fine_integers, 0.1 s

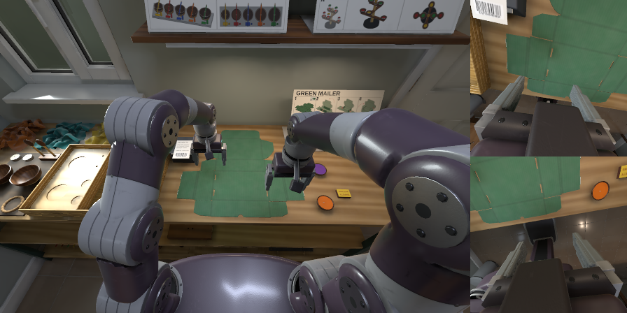R 321 -149 256, 0 0 -100, 0 -100 0, 94. L 478 94 174, 0 0 -100, 0 -100 0, 94. Base. Head 0 50. Camera 17 0 748, 64 0 -77, 0 -100 0
32148,-14891,25649,-31409,-9,-11,9400,47811,9423,17370,-31411,9,14,9400,0,0,0,7,8713

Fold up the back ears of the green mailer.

36836,-15156,22541,-31277,61,-98,9400,49634,10426,15877,-31539,5,-115,9400,6,-7,2,5,8712
